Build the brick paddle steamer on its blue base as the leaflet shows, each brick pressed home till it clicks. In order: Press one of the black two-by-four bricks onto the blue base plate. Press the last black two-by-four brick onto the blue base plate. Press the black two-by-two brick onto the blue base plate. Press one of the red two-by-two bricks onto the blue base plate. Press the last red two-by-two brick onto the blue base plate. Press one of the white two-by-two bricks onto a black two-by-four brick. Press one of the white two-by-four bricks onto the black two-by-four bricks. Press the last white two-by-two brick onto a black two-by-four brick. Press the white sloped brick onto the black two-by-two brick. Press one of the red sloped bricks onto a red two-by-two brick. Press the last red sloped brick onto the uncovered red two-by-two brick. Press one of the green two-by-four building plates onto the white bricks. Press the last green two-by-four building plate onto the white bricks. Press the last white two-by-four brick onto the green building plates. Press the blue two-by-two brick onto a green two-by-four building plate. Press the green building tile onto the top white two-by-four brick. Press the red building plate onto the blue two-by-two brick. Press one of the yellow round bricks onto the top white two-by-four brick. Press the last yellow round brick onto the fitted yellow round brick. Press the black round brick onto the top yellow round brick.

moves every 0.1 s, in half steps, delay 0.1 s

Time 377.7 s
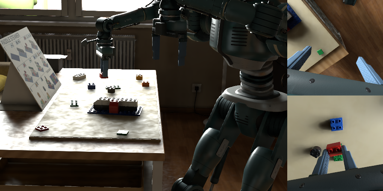C514 R464612759500600500465500594030e522543805 L523568620499600500561501421110e586531582

R519494417500462500500
R520496418500460500500
R521496416498462499500
R519494415499462497500
R519494415500462500500
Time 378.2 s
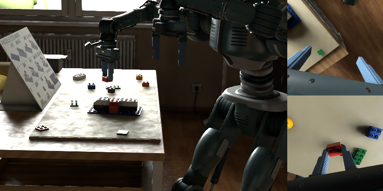C514 R469611737500600499434501575030e511545799 L523568620499600500561501421110e586531582

R520494414500462500500
R521496412500462500500
R520494409500462500500
R521494407498462499500
R522494406498462499500
